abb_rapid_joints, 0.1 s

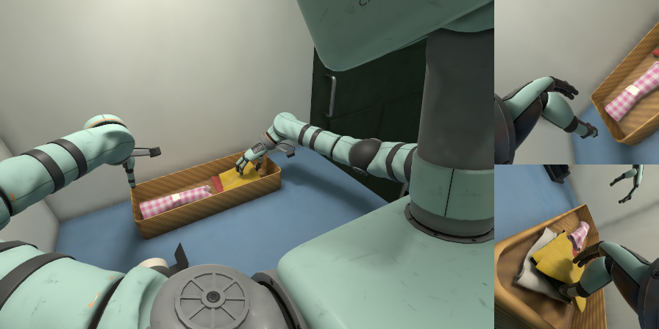R joints 72 20 -26 41 104 -78 -61, 680 -54 837, 28 17 -95, 0 98 18, 48, tips 13 9 105, 18 68 105, 3 70 105. L joints 94 81 -79 106 78 -67 77, 612 302 1002, 17 9 -98, -99 0 -17, 68, tips 13 1 105, 18 -80 105, 3 -80 105. Torso joints 197. Base. Camera -21 227 1370, 77 -31 -56, -42 -91 -8
T_ROB_R: MoveAbsJ [71.7,19.8,-25.6,40.9,104.2,-77.6,-61.2], vmax, fine, tool0;
T_ROB_R: g_MoveTo 47.7;
T_ROB_R: Set_thumb [12.7,8.8,104.5];
T_ROB_R: Set_index [17.6,68.1,105.5];
T_ROB_R: Set_middle [3.3,70.1,105.1];
T_ROB_L: MoveAbsJ [94.4,81.4,-79.5,105.7,77.5,-67.3,76.6], vmax, fine, tool0;
T_ROB_L: g_MoveTo 68.3;
T_ROB_L: Set_thumb [12.7,1.2,104.7];
T_ROB_L: Set_index [17.8,-79.9,105.0];
T_ROB_L: Set_middle [3.4,-79.6,105.0];
Set_torso [196.7];
Set_base [0.0,0.0,0.0];

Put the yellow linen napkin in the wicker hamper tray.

T_ROB_R: MoveAbsJ [72.0,20.0,-26.2,40.9,103.7,-78.0,-60.5], vmax, fine, tool0;
T_ROB_R: g_MoveTo 50.9;
T_ROB_R: Set_thumb [12.7,7.5,104.6];
T_ROB_R: Set_index [17.8,71.2,105.0];
T_ROB_R: Set_middle [3.6,71.4,105.4];
T_ROB_L: g_MoveTo 68.8;
T_ROB_L: Set_thumb [12.7,1.3,104.3];
T_ROB_L: Set_index [17.9,-79.9,105.0];
T_ROB_L: Set_middle [3.2,-80.0,105.7];
